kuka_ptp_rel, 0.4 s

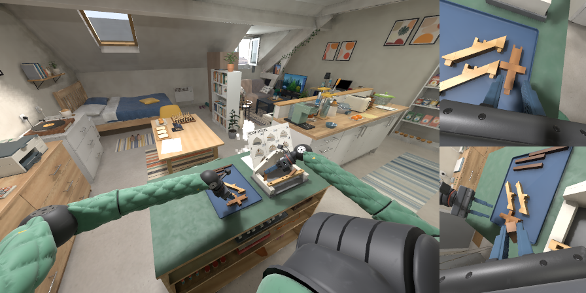R joints -40 52 45 112 -72 73 -26, 480 -643 1047, 46 64 -62, 41 -77 -49, 15. L joints 72 -1 -99 95 -110 48 1, 532 -423 958, -8 -57 -82, -99 13 1, 34. Torso joints 830. Base. Camera 132 -62 1610, 68 -50 -54, -59 -81 0

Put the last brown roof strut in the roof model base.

R: PTP_REL {A1 -1.41, A2 3.32, A3 1.46, A4 -1.88, A5 -1.90, A6 7.12, A7 -12.34}
R: GRIP(0.3)
L: PTP_REL {A1 0.34, A2 -1.03, A3 -1.06, A4 -1.57, A5 1.69, A6 1.95, A7 -2.22}
